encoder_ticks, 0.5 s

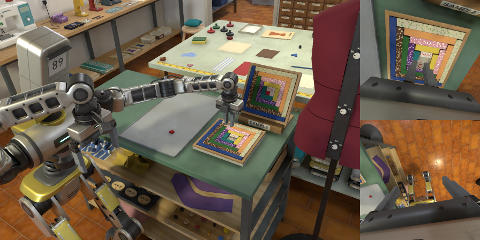R joints 150 17 -119 78 -35 98 -130, 395 -86 369, 0 0 -100, 0 -100 0, 110. L joints 72 67 -53 59 73 -104 77, 452 565 97, 0 0 -100, 100 -3 0, 18. Torso joints 320. Base. Camera 1002 -487 927, -51 65 -56, 82 57 -8
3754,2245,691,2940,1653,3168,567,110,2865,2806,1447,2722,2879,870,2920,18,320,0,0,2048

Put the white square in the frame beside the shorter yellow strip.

3754,2245,691,2940,1653,3168,566,110,2876,2776,1447,2710,2865,864,2956,0,320,0,0,2048
